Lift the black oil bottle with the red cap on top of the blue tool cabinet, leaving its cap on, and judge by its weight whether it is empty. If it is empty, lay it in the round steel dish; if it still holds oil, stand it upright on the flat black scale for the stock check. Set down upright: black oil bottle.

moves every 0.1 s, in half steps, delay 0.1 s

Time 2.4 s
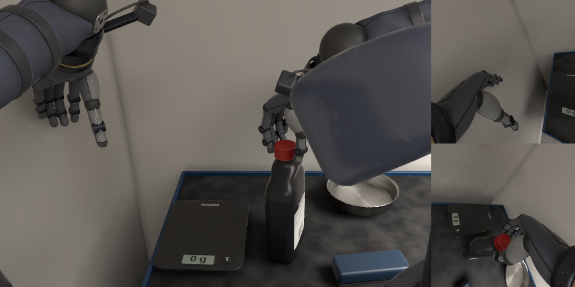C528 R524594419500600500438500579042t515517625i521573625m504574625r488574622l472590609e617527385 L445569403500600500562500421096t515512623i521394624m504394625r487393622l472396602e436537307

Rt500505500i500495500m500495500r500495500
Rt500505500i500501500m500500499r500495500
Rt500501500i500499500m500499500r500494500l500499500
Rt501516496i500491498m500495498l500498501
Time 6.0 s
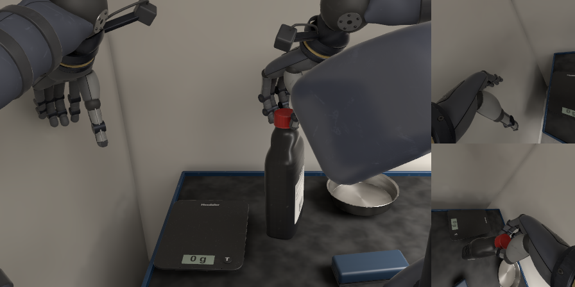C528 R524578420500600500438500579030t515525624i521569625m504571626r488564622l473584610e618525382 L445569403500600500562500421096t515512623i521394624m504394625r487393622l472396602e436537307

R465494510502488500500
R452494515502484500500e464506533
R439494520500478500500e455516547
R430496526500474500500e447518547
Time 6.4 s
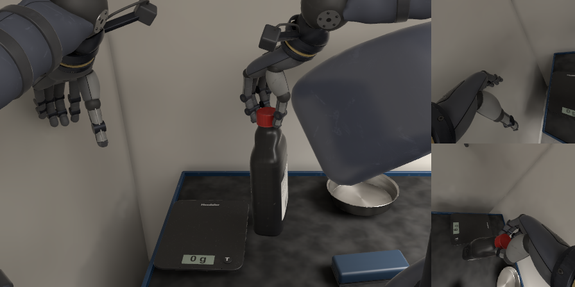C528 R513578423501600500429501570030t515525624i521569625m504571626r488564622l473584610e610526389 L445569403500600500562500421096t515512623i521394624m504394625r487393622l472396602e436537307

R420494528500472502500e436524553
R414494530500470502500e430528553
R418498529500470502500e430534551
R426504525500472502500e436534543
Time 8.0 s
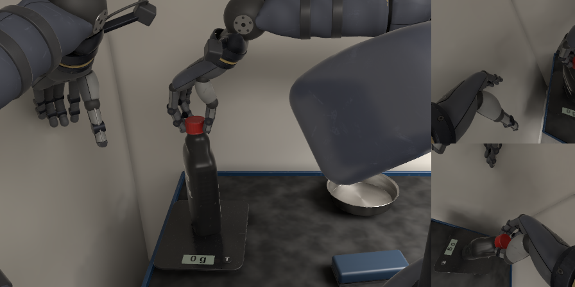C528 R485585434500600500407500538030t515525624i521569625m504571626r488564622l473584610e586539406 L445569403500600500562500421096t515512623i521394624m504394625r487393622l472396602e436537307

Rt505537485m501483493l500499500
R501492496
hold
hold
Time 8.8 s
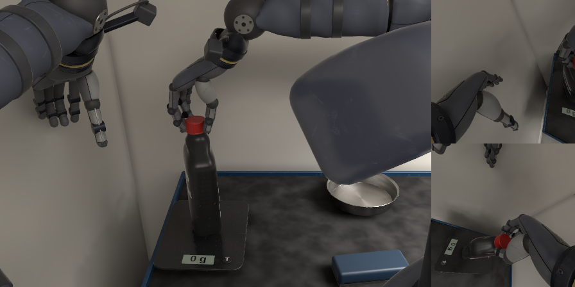C528 R485585434500600500407500538030t516524624i521569625m504571626r488564622l473583610e586538406 L445569403500600500562500421096t515512623i521394624m504394625r487393622l472396602e436537307

R499504496
R499504496
R501504496500498502500
R502504498
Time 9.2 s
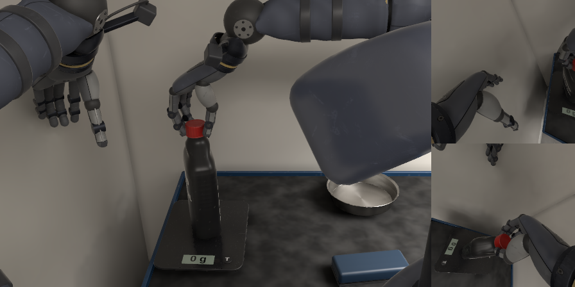C528 R485587433500600500407500538030t516524624i521569625m504571626r488564622l473583610e586539406 L445569403500600500562500421096t515512623i521394624m504394625r487393622l472396602e436537307

R502504498
R502502498
R502500498
R502500498t502537485l500499500
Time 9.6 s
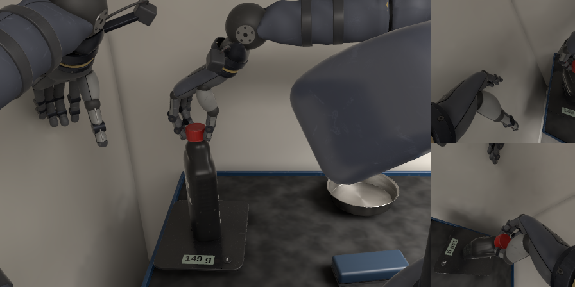C528 R485589433500600500407500537030t516524624i522569625m504571626r488564622l473583610e586540407 L445569403500600500562500421096t515512623i521394624m504394625r487393622l472396602e436537307

hold
R502494500
hold
hold
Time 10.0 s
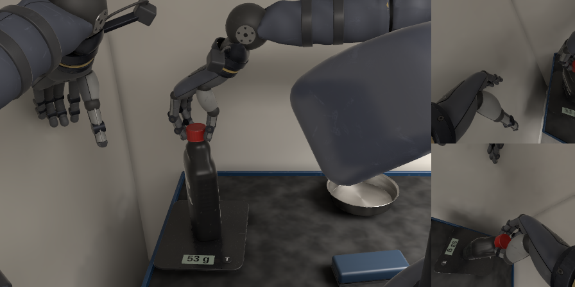C528 R485589433500600500407500537030t515524624i522569625m504571626r488564622l473582610e586540407 L445569403500600500562500421096t515512623i521394624m504394625r487393622l472396602e436537307

hold
hold
R500496498
R500500498t502525492i499485496m501489496
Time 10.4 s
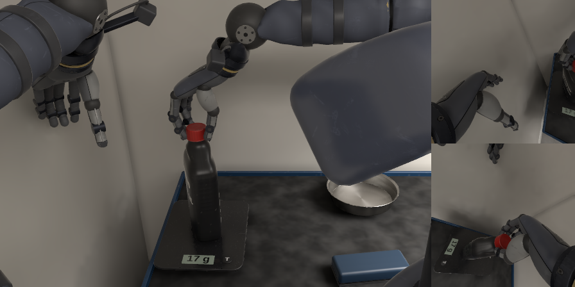C528 R485589433500600500407500537030t515524624i522569625m504571626r488564622l473582610e586540407 L445569403500600500562500421096t515512623i521394624m504394625r487393622l472396602e436537307

R500502498t500506499i500496499m500497499
Rt500499500i500501500m500501500r500501500l500501500
Rt500498500i500502500m500502500r500503500l500503500
R500498502t500498500i500503500m500504500r500504500l500504500
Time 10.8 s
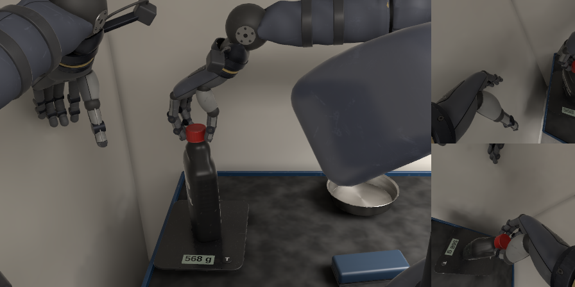C528 R485589433500600500407499537035t516522624i522570626m504572626r488564622l472582610e586540407 L445569403500600500562500421096t515512623i521394624m504394625r487393622l472396602e436537307

R500496502t500495500i500505500m500505500r500507500l500505500
R502492500t499487500i499514500m500512500r500513500l500509498
R502486498t499480500i499520500m500518500r500519501l500513495
R500476498t500477500i499524500m500524500r500526500l500515493
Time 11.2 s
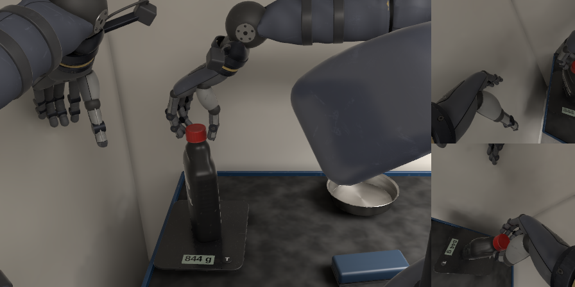C528 R485588433500600500407500537053t515513625i522581626m504581626r488575622l472591608e586539407 L445569403500600500562500421096t515512623i521394624m504394625r487393622l472396602e436537307

R500460498t500478498i500519499m500522499r500523500
R503448497r500517499
R508440492i500505498r500510499
R515436484i500503499r500506499
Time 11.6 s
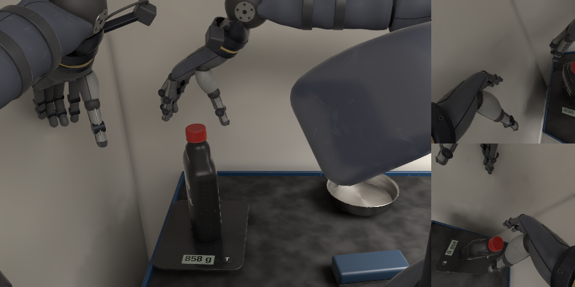C528 R486579433500600500407500537096t515488623i521603625m504606625r488603622l472603603e586537405 L445569403500600500562500421096t515512623i521394624m504394625r487393622l472396602e436537307

R525440474
R528446469
R525458474
R517474484
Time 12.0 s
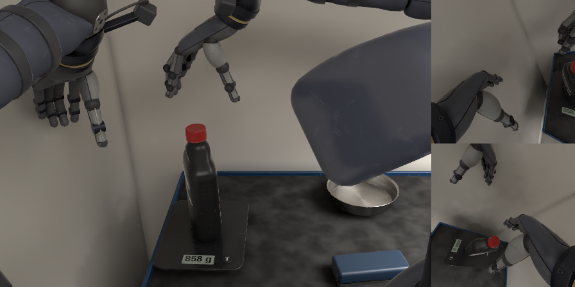C528 R491566427500600500407499537096t515487623i521606624m504607625r488607621l472603603e590533402 L445569403500600500562500421096t515512623i521394624m504394625r487393622l472396602e436537307

R508488492
hold
hold
hold
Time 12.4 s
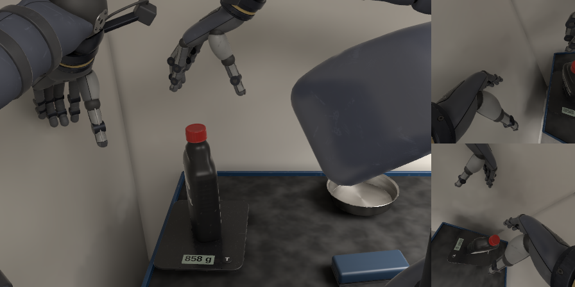C528 R492564426500600500407500537096t515487623i521606624m504607625r488607621l472603603e592532400 L445569403500600500562500421096t515512623i521394624m504394625r487393622l472396602e436537307

hold
hold
R498502502
hold
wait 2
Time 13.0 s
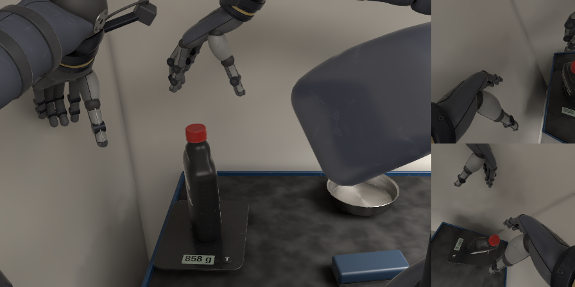C528 R492564426500600500407500537096t515487623i521606624m504607625r488607621l472603603e591532401 L445569403500600500562500421096t515512623i521394624m504394625r487393622l472396602e436537307

hold
hold
hold
hold
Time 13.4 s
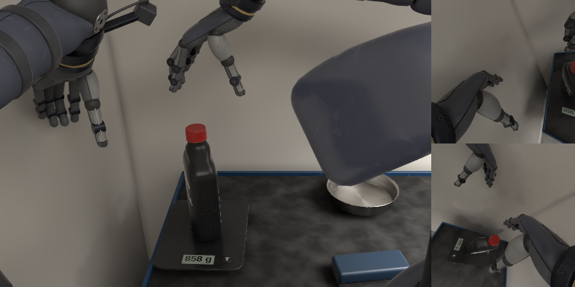C528 R492564426500600500407500537096t515487623i521606624m504607625r488607621l472603603e591532401 L445569403500600500562500421096t515512623i521394624m504394625r487393622l472396602e436537307

hold
hold
hold
hold
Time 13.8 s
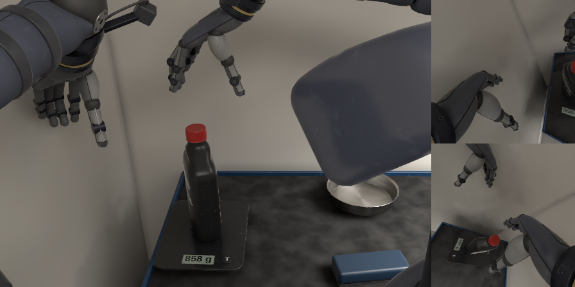C528 R492564426500600500407500537096t515487623i521606624m504607625r488607621l472603603e591532401 L445569403500600500562500421096t515512623i521394624m504394625r487393622l472396602e436537307

done
